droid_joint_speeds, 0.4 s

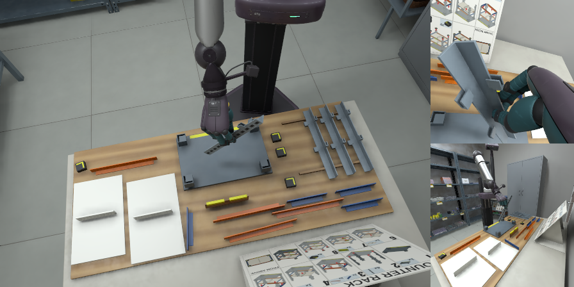R joints 41 43 29 106 58 6 -73, 581 -69 226, 2 25 -97, 100 -4 1, 0, tips 16 38 124, 24 52 126, 7 52 126, -10 42 57, -22 42 52. Torso joints 842. Base. Camera 1006 -10 992, -46 -11 -88, -14 99 -5

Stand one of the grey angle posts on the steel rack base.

[0.50, 0.30, 0.52, -0.04, 0.15, -0.43, 0.12, 1.00, 0.000, 0.000, 0.000, 0.000, 0.000, 0.000, 0.000, 0.000, 0.000, 0.000, 0.000, 0.000, 0.000, 0.000, 0.000, 0.001, 0.000, 0.000, 0.000]
